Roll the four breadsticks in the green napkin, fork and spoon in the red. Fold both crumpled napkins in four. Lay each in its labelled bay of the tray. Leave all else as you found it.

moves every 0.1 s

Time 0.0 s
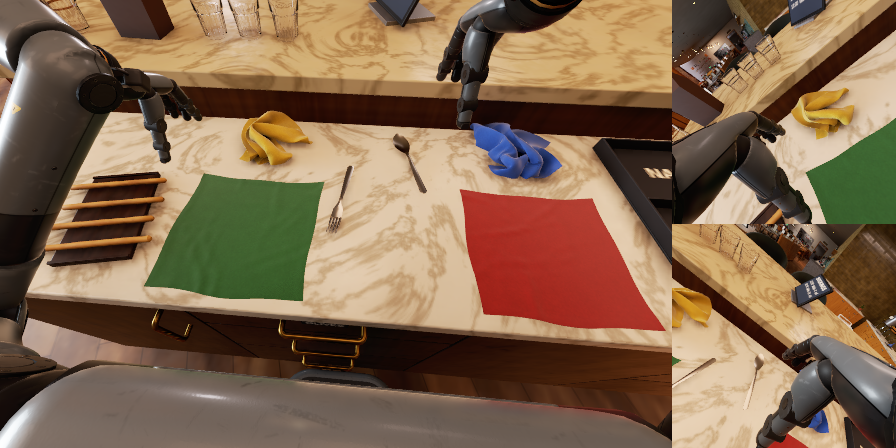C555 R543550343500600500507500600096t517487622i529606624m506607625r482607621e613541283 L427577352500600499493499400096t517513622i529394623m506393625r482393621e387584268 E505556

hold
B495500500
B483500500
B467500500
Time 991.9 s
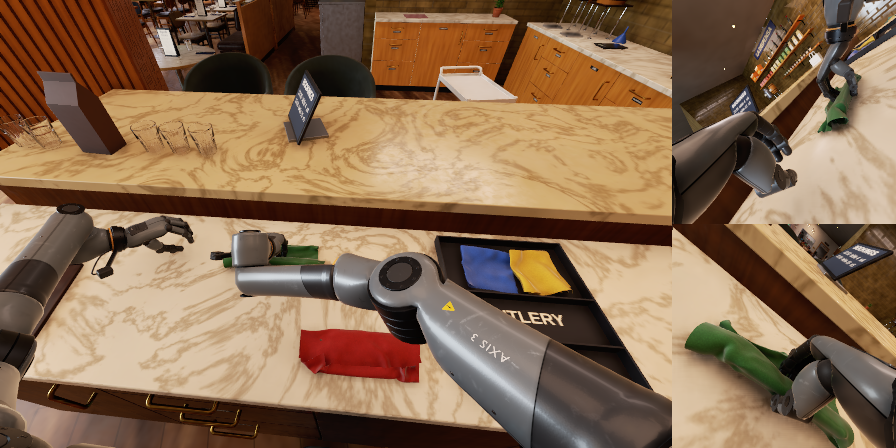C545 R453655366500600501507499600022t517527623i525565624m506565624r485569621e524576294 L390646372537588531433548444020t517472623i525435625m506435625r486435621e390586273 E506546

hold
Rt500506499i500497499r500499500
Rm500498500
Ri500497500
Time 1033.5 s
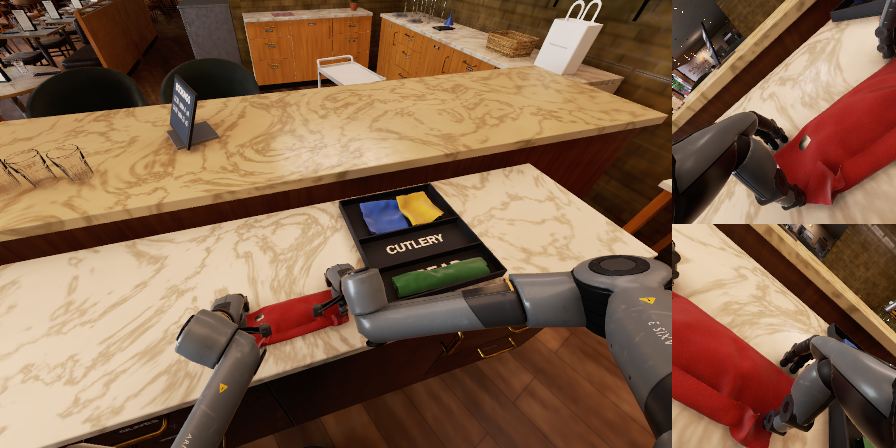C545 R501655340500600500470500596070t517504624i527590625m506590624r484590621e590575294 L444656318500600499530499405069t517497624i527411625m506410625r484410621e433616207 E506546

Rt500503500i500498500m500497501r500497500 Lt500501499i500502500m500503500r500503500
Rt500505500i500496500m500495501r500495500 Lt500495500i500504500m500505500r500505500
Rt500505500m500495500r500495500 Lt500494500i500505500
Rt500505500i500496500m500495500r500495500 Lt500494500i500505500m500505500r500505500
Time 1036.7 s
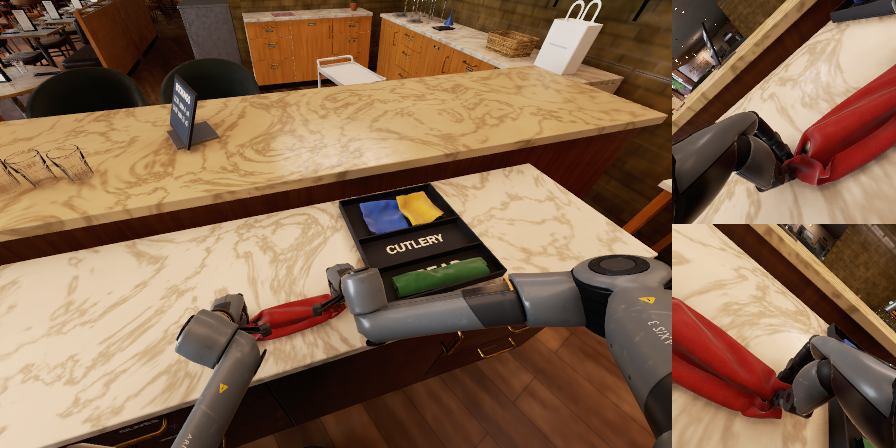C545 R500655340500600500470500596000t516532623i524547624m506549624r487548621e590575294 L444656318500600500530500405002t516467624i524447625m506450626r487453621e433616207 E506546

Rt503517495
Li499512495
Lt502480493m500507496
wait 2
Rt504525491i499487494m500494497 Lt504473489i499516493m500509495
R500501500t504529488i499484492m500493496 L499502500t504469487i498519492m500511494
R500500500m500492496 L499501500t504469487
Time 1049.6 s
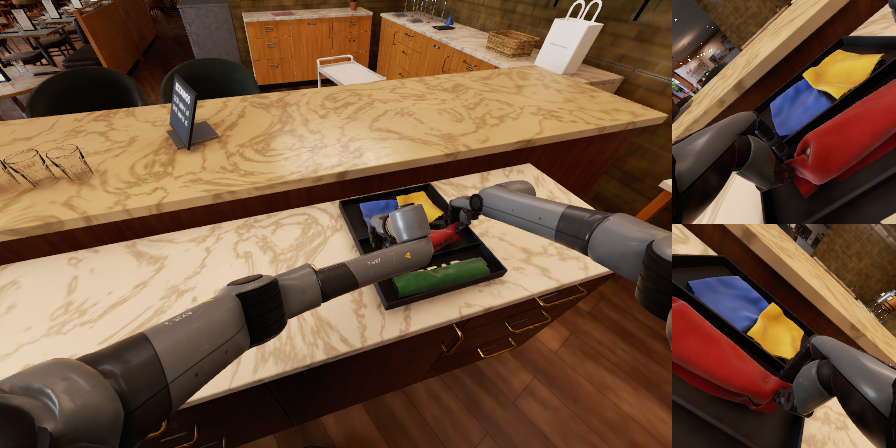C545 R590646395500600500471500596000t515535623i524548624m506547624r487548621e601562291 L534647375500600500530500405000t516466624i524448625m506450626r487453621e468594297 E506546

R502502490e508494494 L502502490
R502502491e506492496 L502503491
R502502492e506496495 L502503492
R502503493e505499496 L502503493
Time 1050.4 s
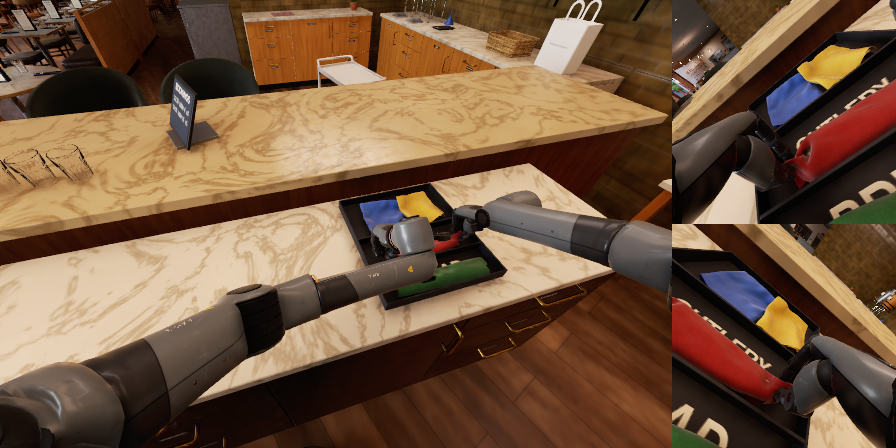C545 R592649389500600500471500596000t515535623i524548624m506547624r487548621e605560288 L536651369500600500530500405000t516465624i524448625m506450626r487453621e467597295 E506546

R500504499 L500505498
R500504500 L500504499
R500504501 L499504501
R499504501 L499504502
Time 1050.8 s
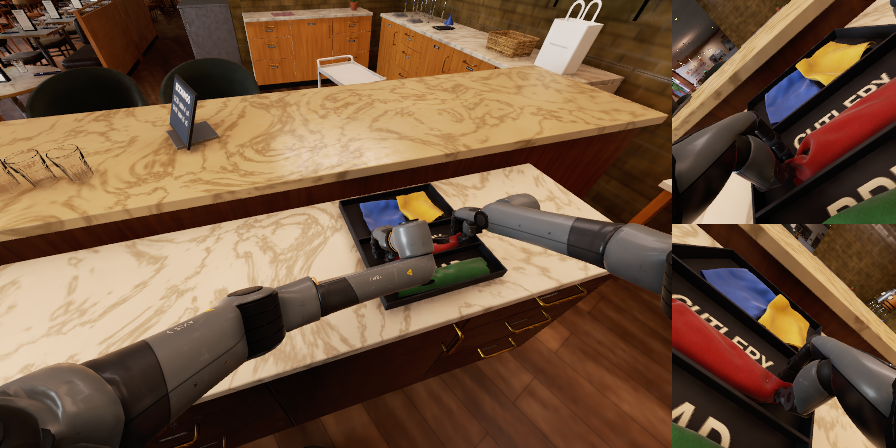C545 R592651389500600500470500596000t515535623i524548624m506547624r487548621e604561288 L536652369500600500530500405000t516465624i524448625m506450626r487453621e467597294 E506546

R499504502 L499503502
R499503502 L498502502
R500502502 L499502502
hold
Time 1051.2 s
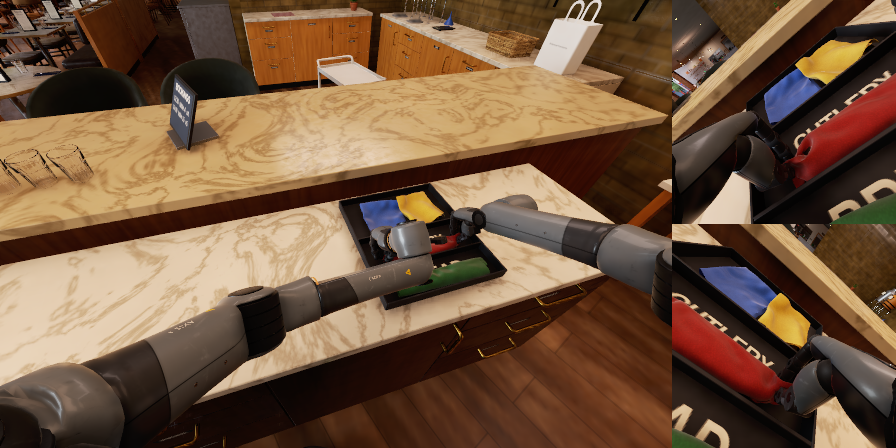C545 R592652390500600500471500596000t515535623i524548624m506547624r487548621e603563289 L535654370500600500530500405000t516465624i524448625m506450626r487453621e468597295 E506546

hold
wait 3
L499501501
hold
hold
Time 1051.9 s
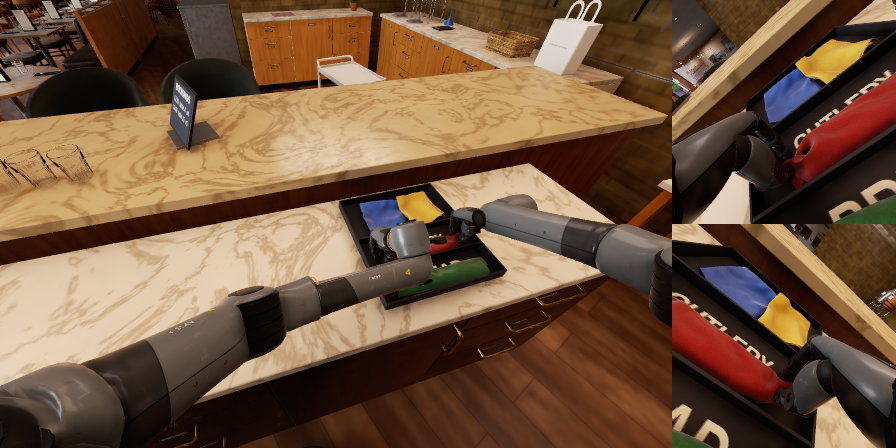C545 R592652390500600500470500596000t515535623i524548624m506547624r487548621e603563289 L535654370500600500530500405000t516465624i524448625m506450626r487453621e468597295 E506546

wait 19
Rt505525490i499485493m500494496r500501500 Lt504470487i499518492m500510494r500499500
Rt504514495i500498498m500503499r499508501 L500500501t503483494i500506497m500500497r499493500
Rt502497500i501514501m500516501r499515501 Lt501502498i501489500m500489500r499486500
Rt502488501i502519501m500520501r498518500 Lt501511500i502483499m500479501r498483500
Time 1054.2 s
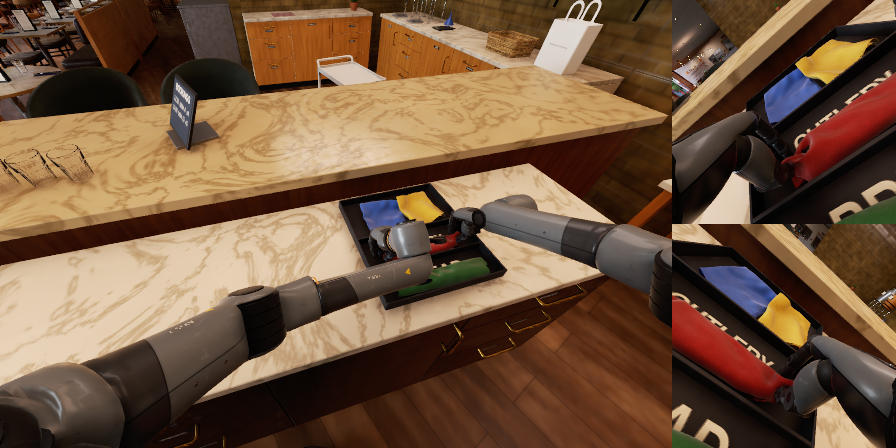C545 R592652390500600500470500596000t515537622i524552624m506552624r487555622e603563289 L535654370500600500530500405002t516464623i524444625m506446625r487446621e468597295 E506546

Rt502485501i502518500m500517500r499512499 Lt501514501i502484499m500482500r499488500
Rt501486501i501512500m500510500r499508499 Lt500511501m500490499r499491500
Rt500493500r500505500 Lt500504500i500497500r499494500
Rt500499500i500501500
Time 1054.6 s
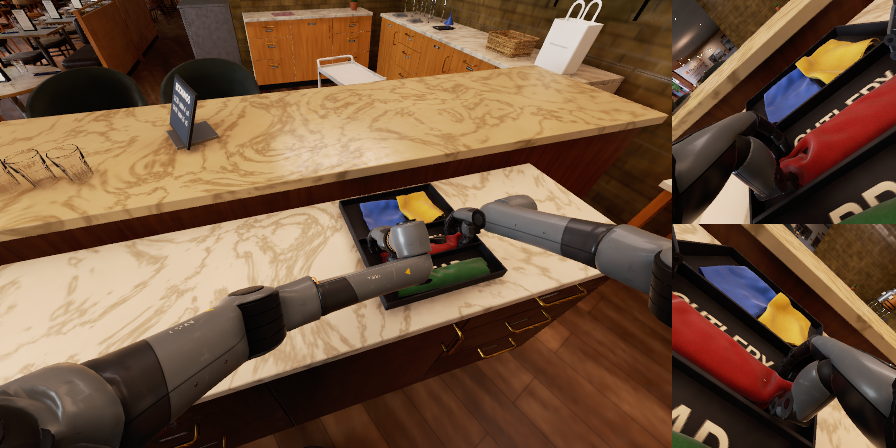C545 R592653390500600500470500596033t517521623i526570625m506570624r485569621e603563289 L535654370500600500530500405031t517477624i526429625m506430625r485431621e468597294 E506546

Rt500502500
R499500501 L500500501
L499500501
R499499501 L499500501
R500498501t499501500 L499500501
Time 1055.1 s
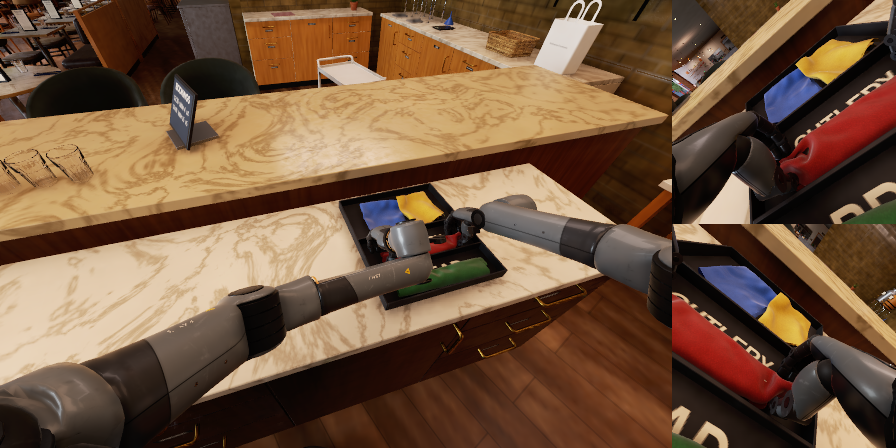C545 R591653390500600500470500596031t517523623i526570625m506570625r485570621e602563289 L535654371500600500530500405031t517477623i526430625m506430625r485430621e468597294 E506546

R500499502 L500499501
Rt500501500 L500499501
R499500501 L499500501
R499499501 L499500501
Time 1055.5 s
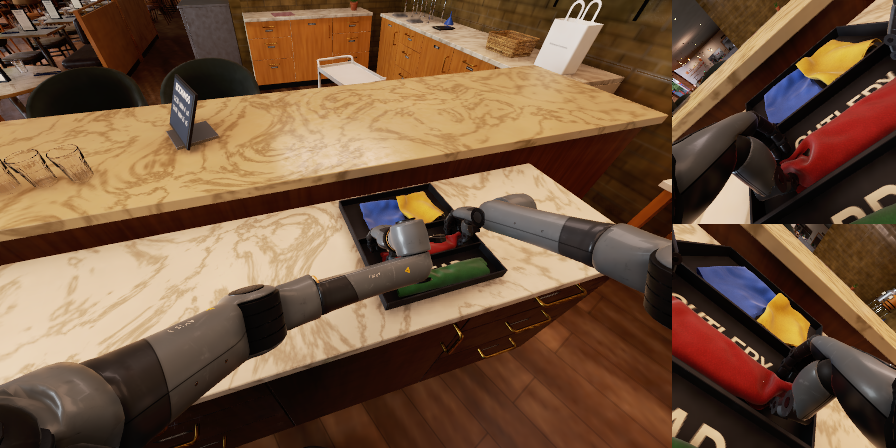C545 R591652391500600500471500596030t517523623i526570625m506570625r485570621e602563289 L535654371500600500530500405031t517477623i526430625m506430625r485430621e468596295 E506546

R499498501 L499500501
hold
R500499501
L500499501
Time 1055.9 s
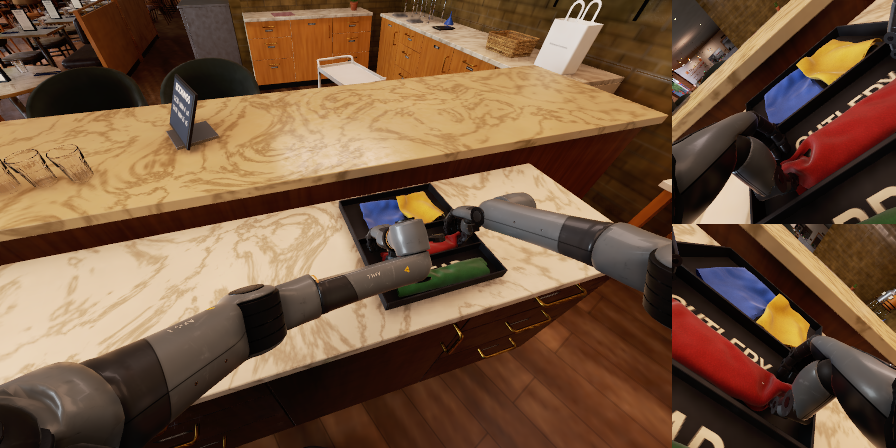C545 R591652391500600500470500596030t517523623i526570625m506570625r485570621e602563290 L535654371500600500530500405031t517477623i526430625m506430625r485430621e468596295 E506546

hold
L500500500
hold
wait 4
L500499499
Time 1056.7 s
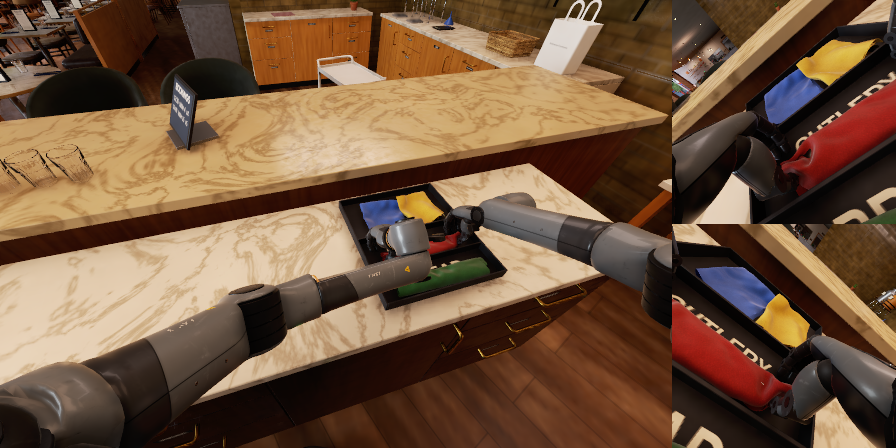C545 R591652392500600500470500596030t517523623i526570625m506570625r485570621e601563290 L535654372500600500530500405031t517477623i526430625m506430625r485430621e468596295 E506546

hold
hold
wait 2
R499499500 L499499500e498497503
R499497500 L499497500e498497503
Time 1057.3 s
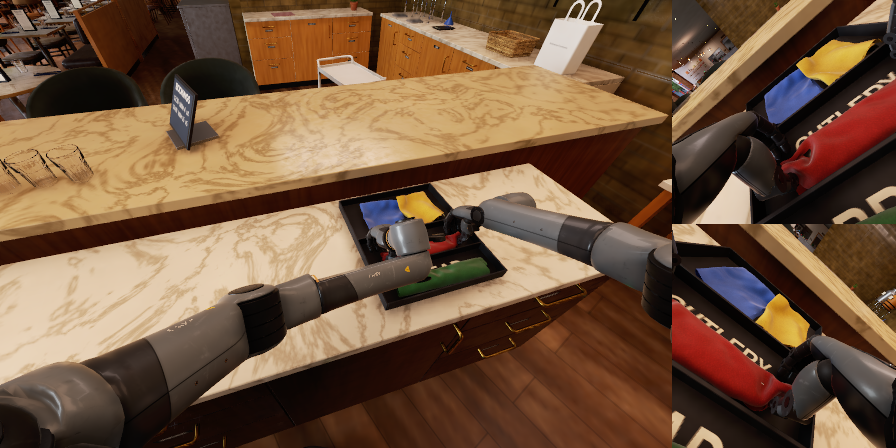C545 R591652391500600500471500596030t517523623i526570625m506570625r485570621e601563290 L534654371500600500530500405031t517477623i526430625m506430625r485430621e467596295 E506546

R500496500 L500496500e499499502
R501495500 L500496500
R500494500 L499494500
R500493501 L499493500
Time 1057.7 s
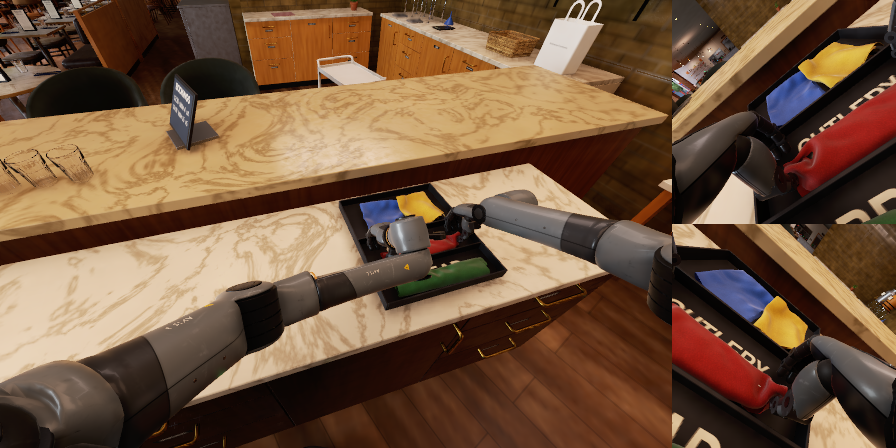C545 R591650392500600500470500596030t517523623i526570625m506570625r485570621e602562289 L534651372500600500530500405031t517477623i526430625m506430625r485430621e466596296 E506546

R501493500 L499494500
R501493500 L499493500
R501492500 L498492499
R501491501 L498492499
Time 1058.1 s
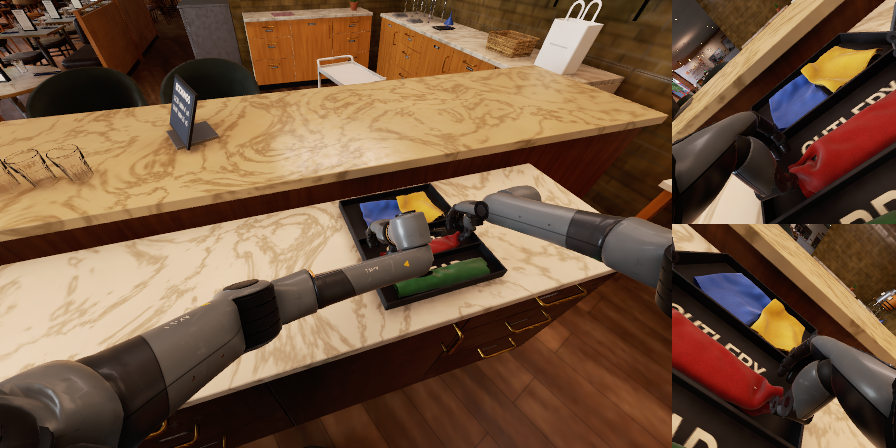C545 R592647392500600500470500596030t517524623i526570625m506570625r485570621e603560289 L534648371500600500530500405031t517477623i526430625m506430625r485430621e465596296 E506546

R501490501 L497491499
R501490500 L496490499
R502489500 L496489499
R502489500 L495489499
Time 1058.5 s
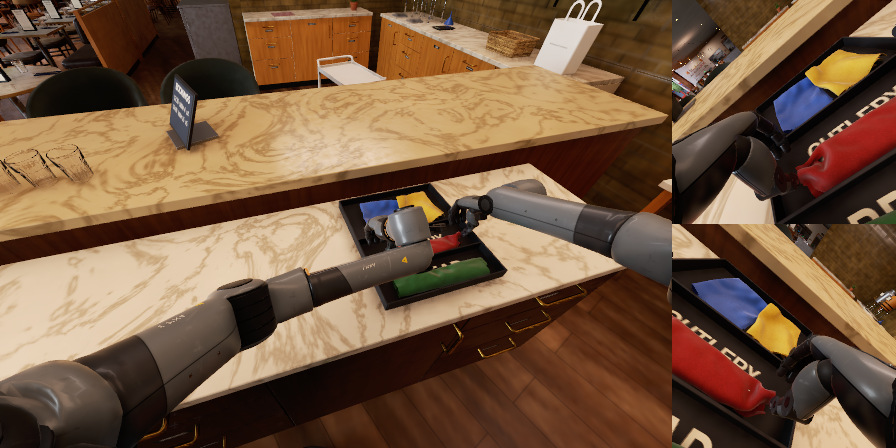C545 R592642392500600500471500596030t517524623i526570625m506570625r485570621e605558288 L532644371500600500530500405031t517477623i526430625m506430625r485430621e463596297 E506546

R502490501 L496489498
R502492501 L497492498
R502494500 L498494500
R501497500 L498497500
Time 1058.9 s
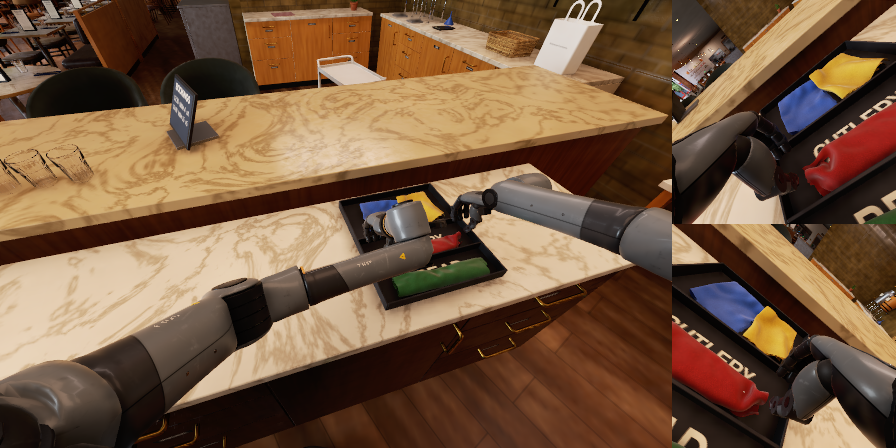C545 R593639392500600500470500596030t517524623i526570625m506570625r485570621e606556288 L531641371500600500530500405031t517477623i526430625m506430625r485430621e462596297 E506546

hold
L500500500
hold
R499499500t500502500i500497500m500497500r500497500 L500499500
R498498500t500504500i500495500m500495500r500495500 L497498499
